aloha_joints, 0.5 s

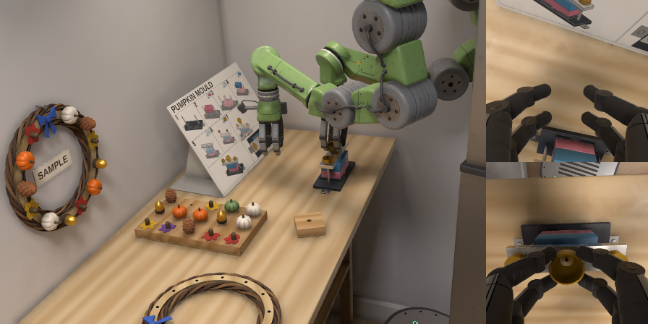R joints -37 -36 76 72 124 143 54, 351 3 105, 1 1 -100, -29 96 0, 21, tips 19 -19 147, 18 18 146, -18 20 146, -18 -19 146. L joints -13 -15 77 44 131 133 -97, 496 105 106, 0 0 -100, 50 -87 0, 37, tips 18 26 146, 18 -26 146, -18 -26 146, -18 26 147. Torso joints 737. Base. Camera -492 1274 818, 62 -65 -44, -75 -65 -9
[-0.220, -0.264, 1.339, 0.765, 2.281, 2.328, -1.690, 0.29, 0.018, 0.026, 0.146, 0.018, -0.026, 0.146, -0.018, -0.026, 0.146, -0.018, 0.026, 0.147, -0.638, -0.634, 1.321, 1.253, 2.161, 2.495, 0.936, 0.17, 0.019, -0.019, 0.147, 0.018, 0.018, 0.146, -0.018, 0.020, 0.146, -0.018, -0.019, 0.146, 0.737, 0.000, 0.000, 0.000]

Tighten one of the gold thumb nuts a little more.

[-0.220, -0.264, 1.339, 0.764, 2.281, 2.328, -1.690, 0.29, 0.019, 0.026, 0.147, 0.018, -0.027, 0.146, -0.018, -0.026, 0.146, -0.018, 0.026, 0.147, -0.638, -0.634, 1.320, 1.254, 2.161, 2.494, 0.937, 0.19, 0.019, -0.021, 0.147, 0.018, 0.019, 0.146, -0.018, 0.021, 0.146, -0.018, -0.021, 0.146, 0.737, 0.000, 0.000, 0.000]
